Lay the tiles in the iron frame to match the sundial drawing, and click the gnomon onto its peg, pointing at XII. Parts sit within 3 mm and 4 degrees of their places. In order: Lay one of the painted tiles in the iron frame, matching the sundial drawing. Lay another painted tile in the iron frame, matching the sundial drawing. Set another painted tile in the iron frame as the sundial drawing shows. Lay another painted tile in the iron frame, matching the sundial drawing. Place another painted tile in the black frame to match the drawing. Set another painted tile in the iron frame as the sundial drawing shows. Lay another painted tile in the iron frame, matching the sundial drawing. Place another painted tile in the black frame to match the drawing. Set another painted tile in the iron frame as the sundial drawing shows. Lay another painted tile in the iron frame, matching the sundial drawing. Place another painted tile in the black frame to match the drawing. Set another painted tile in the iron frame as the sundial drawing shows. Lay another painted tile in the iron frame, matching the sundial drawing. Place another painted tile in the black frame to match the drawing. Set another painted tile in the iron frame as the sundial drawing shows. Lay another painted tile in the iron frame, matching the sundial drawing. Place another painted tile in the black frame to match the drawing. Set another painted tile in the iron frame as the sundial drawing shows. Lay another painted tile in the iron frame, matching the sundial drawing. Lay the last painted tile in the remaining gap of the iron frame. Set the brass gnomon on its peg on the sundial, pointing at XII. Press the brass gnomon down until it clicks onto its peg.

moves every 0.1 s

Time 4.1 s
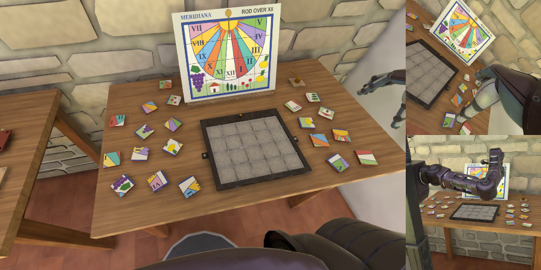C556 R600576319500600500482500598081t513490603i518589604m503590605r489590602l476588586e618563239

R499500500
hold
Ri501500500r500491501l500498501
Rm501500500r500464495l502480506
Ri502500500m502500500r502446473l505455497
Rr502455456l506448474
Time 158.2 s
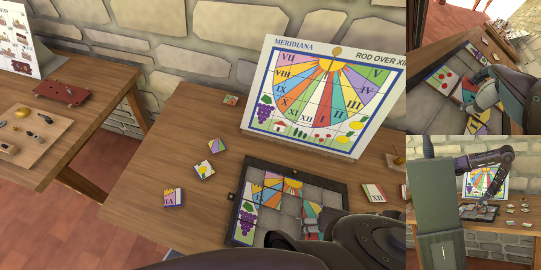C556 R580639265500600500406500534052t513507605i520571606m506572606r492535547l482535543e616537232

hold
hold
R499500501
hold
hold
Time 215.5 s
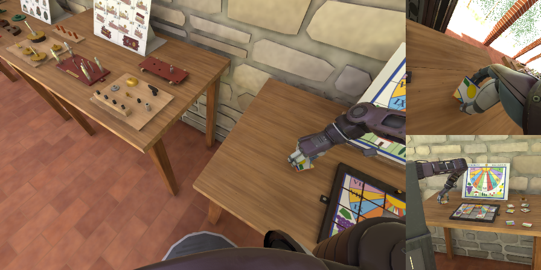C556 R584636317500600500402500481052t513507605i520571606m506571605r492534549l482534544e615557269

R499491500500519500500t500508500l500501500
R499497500500521500500
R499499500500522500500r500501499
R499499499500521500500
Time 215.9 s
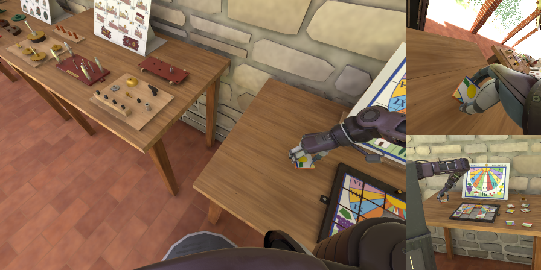C556 R584634317500600500400500507052t513507605i520572606m506571605r491535548l482535544e617556262

R499499500500521500500
R499500500500521500500r500501500
R499500500500522500500
R498499499500521500500
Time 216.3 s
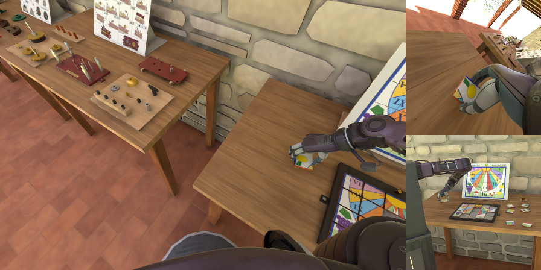C556 R584634317500600500405500531052t513507605i520572606m506571605r492535548l482535544e618555257

R499499499501521500500
R499499499500521500500e501498485
R499499500500522500500
R498499501500522500500
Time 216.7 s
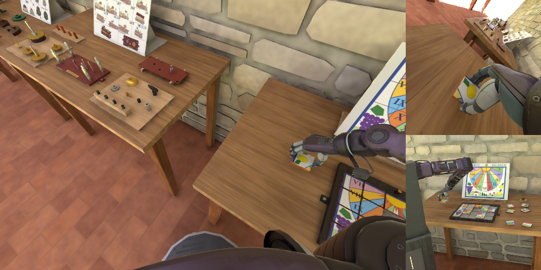C556 R584634317500600500420500559052t513507605i520572606m506571605r492536548l482535544e619554251

R498500500500521499500
R499500500500521499500
R499500499500522500500
R498499500500522500500e501498493
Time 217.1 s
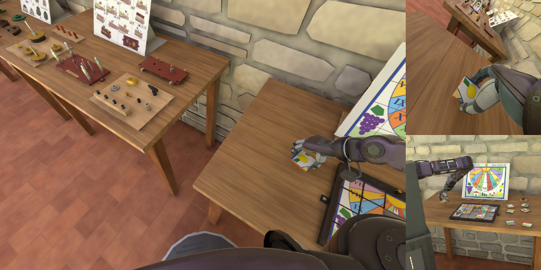C556 R585634317500600500439500579052t513507605i520572606m506571605r492536548l482535544e619551249

R498499500500522500500
R498499500500521500500
R499499500500521500500
R498500500500522500500
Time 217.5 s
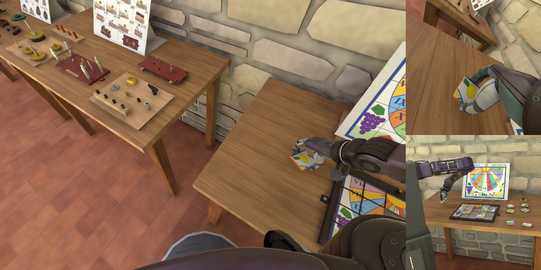C556 R584633316500600500463500593052t513507605i520572606m506571605r492536548l482535544e619552246

R499500501501523500500
R499499501501522500500
R499499500500522500500
R499500500500521500500e499503507
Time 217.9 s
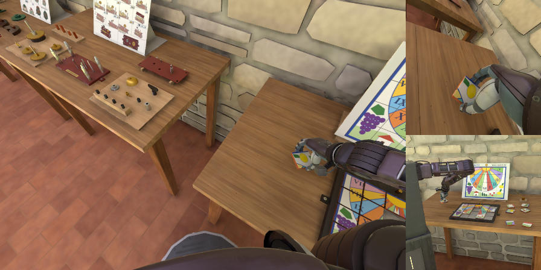C556 R584633317500600500492500600052t513507605i520572606m506571605r492536548l482535544e619556244

R499500500500521500500
R499500500500517500500
R498499500500510500500
hold
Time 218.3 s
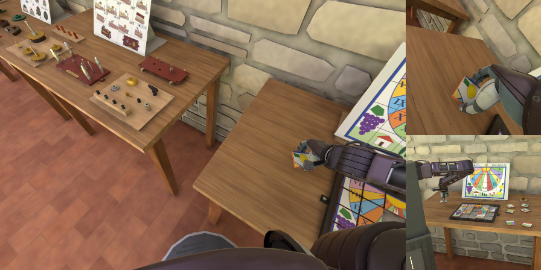C556 R584634317500600500514500599052t513507605i520572606m506571605r492536548l482535544e619557247

hold
R499500500
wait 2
R499500500
R499501500
hold
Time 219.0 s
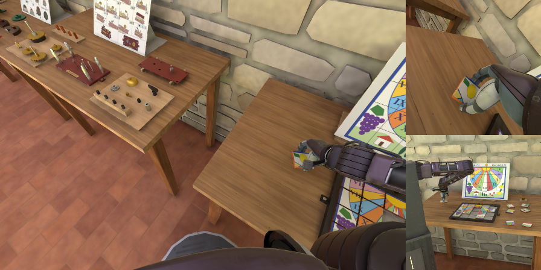C556 R584634317500600500514500599052t513507605i520572606m506571605r492536548l482535544e619557247

hold
hold
R499499500499508500500e500496509
R499499500499516500500
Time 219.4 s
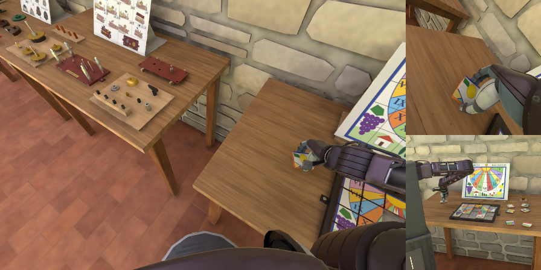C556 R584634317500600500517500599052t513507605i520572606m506571605r492536548l482535544e619557248

R498499501500521500500
R498500501500522499500
R499500500500522499500
R500500500500522499500
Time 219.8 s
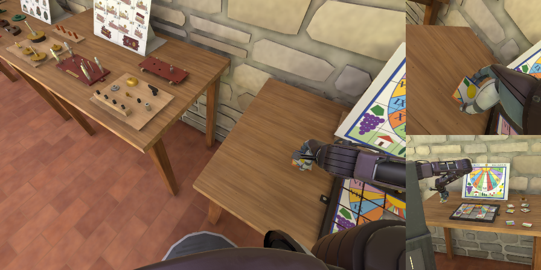C556 R584634317500600500540500591052t513507605i520572606m506571605r492536548l482535544e618557256

R506499500500521500500
R514499500500521500500
R527499499500521500500
R538500498500521499500
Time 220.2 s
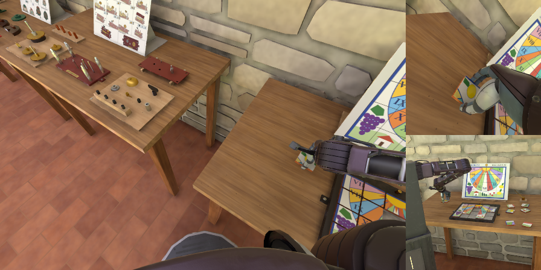C556 R588634316500600500564500577052t513507605i520572606m506571605r492536548l482535544e618557258

R550500496500522499500
R556500493500522500500
R560499489500522500500
R559499484500521500500
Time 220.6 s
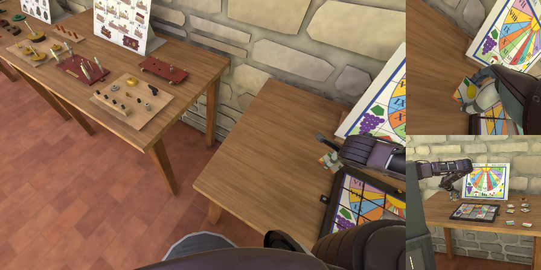C556 R610634314499600500585501552052t513507605i520572606m506571605r492536548l482535544e619556250

R557499480500521499500
R555499475500521499500
R552499470500522499500
R549499464500522499500
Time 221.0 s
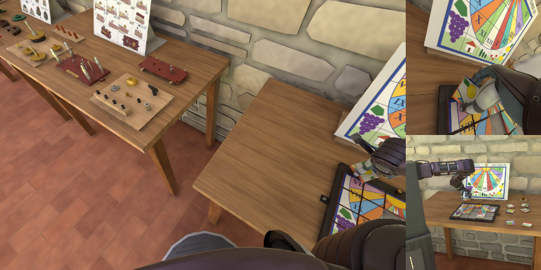C556 R629634306499600500595500530052t513507605i520572606m506571605r492536548l482535544e619555241

R544499458500521499500
R540499453500521499500e496499472
R533499449500521500500e495499469
R528499446500522500500e494499470
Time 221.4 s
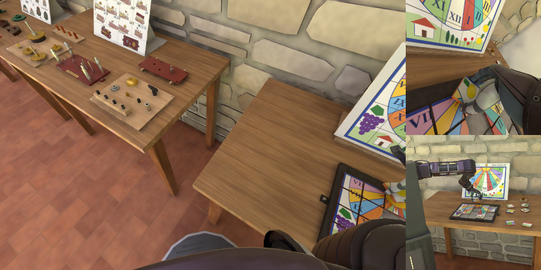C556 R646634290500600500600500502052t513507605i520572606m506571605r492536548l482535544e617554230

R522499444499521500500e493497471
R517499442499521499500e492498471
R512500441499521499500
R508501440500521500500
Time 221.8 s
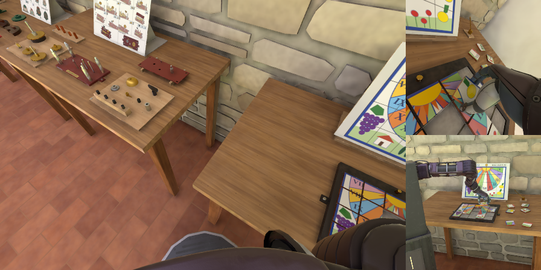C556 R655634266500600500596500471052t513507605i520572606m506571605r492536548l482535544e614553218

R504503444500520500500e491490479
R501506452500517500500e494491487
R500509463499514500500
R499509474499510500500
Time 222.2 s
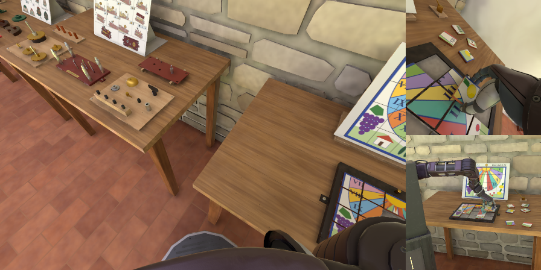C556 R656637246500600500586500449052t513507605i520572606m506571605r492536548l482535544e611550211

R499508485
R498505492500503500500
R499502497
hold
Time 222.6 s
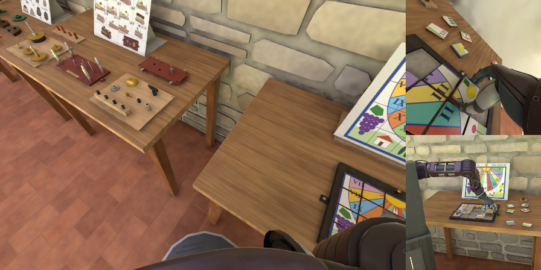C556 R656639242500600500583501444052t513507605i520572606m506571605r492536548l482535544e610551210

hold
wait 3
R498499502
hold
hold
